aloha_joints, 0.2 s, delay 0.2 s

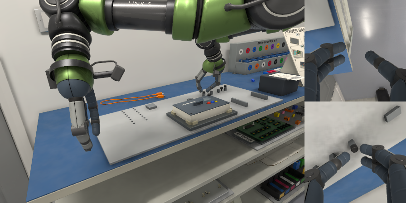R joints -35 15 64 -23 -98 -20, 510 2 44, 34 8 -93, 45 86 24, 16, tips 0 -17 145, 12 16 147, -12 16 147. L joints 54 -1 98 -39 -108 -79, 235 545 127, 0 0 -100, -96 28 0, 32, tips 0 25 146, 12 -24 147, -12 -24 147. Torso joints 799. Base. Camera -104 566 308, 84 -41 -36, -46 -89 -7
[0.943, -0.019, 1.716, -0.684, -1.888, -1.381, 0.25, 0.000, 0.025, 0.146, 0.012, -0.024, 0.147, -0.012, -0.024, 0.147, -0.602, 0.266, 1.124, -0.404, -1.703, -0.353, 0.12, 0.000, -0.017, 0.145, 0.012, 0.016, 0.147, -0.012, 0.016, 0.147, 0.799, 0.000, 0.000, 0.000]

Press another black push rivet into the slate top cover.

[0.942, -0.019, 1.715, -0.684, -1.888, -1.380, 0.25, 0.000, 0.025, 0.146, 0.012, -0.024, 0.147, -0.012, -0.024, 0.147, -0.603, 0.275, 1.085, -0.402, -1.674, -0.347, 0.13, 0.000, -0.017, 0.145, 0.012, 0.016, 0.147, -0.012, 0.016, 0.147, 0.799, 0.000, 0.000, 0.000]
